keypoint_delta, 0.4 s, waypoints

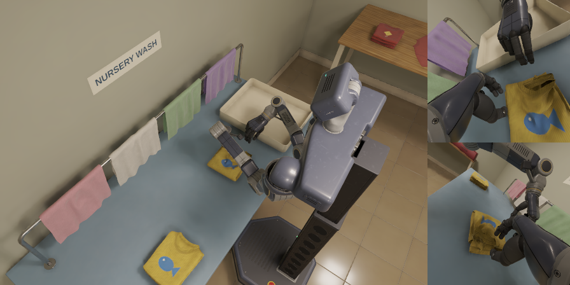R 239 1306 1040, -26 95 -20, -76 -33 -57, 31, tips 15 23 124, 24 70 125, 7 70 125, -10 40 66, -22 39 60. L 95 1294 1010, -1 100 -3, -30 -3 -95, 31, tips 15 -23 124, 23 -69 125, 6 -70 125, -10 -40 66, -22 -39 60. Base. Camera 2218, 2 79 61, 100 -3 0

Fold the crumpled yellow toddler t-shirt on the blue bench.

R457508511514502511508505502t500500500i500500500m500500500r500500500l500501499 L450523350517508553525481557t500500500i500500500m500500500r500500500l500500500 B500500500
